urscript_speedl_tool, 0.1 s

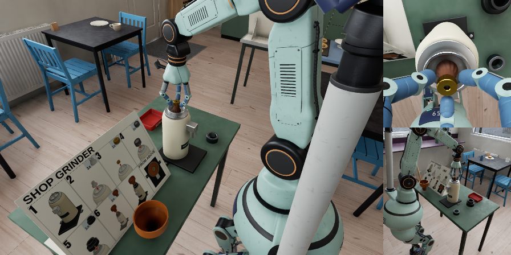R -28 466 706, 1 100 0, 92 0 40, 32, tips 0 -24 147, 21 12 147, -21 12 147. Base. Camera 742, 4 64 77, 100 -6 0

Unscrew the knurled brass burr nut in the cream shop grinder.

speedl(in_tool([0.000, 0.000, 0.000, -0.04, 0.01, 0.02]), a=5)
rq_move(197)
set_thumb([0.000, 0.000, 0.000])
set_index([0.000, 0.000, 0.000])
set_middle([0.000, 0.000, 0.000])
set_base([0.000, 0.000, 0.00])
